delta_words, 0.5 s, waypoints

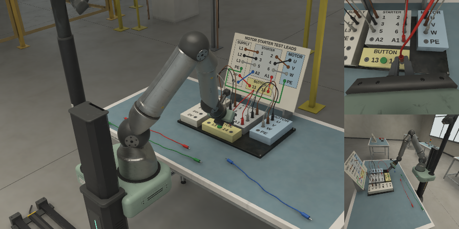R 190 937 1550, 41 73 55, 80 -1 -59, 12. Base. Camera 1888, -3 49 87, 100 7 0

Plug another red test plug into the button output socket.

R right 1 down 15 away 4 tipaway 2 cw 1 tipright 1 close 12 B500500500
